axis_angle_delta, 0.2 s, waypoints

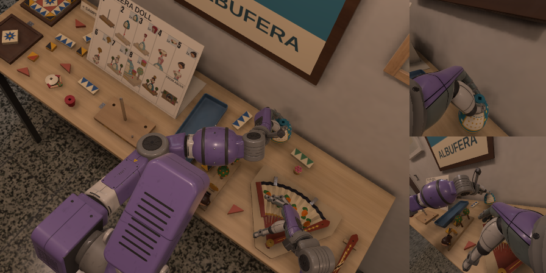R 441 -172 156, -18 68 -71, 97 26 0, 96, tips 15 -12 123, 21 106 124, 4 106 125, -13 107 122. L 762 -50 118, 62 -46 -64, -60 -80 -1, 12, tips 15 -26 124, 15 -62 125, 7 -44 66, -10 -41 57. Base. Camera -2 -191 1383, 40 22 -89, 58 -81 6

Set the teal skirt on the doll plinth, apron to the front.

right position: 0.0 0.0 0.0; thumb: 0.0 0.0 0.0
left position: -2.0 3.6 2.0; rotation: -0.07 0.08 -0.99 3.6; gripper: 0.0; thumb: 0.2 -1.6 -0.5; index: 0.3 1.5 -0.5; middle: 0.0 0.0 -0.2; ring: 0.0 0.0 0.0
base: 0.0 0.0 0.0
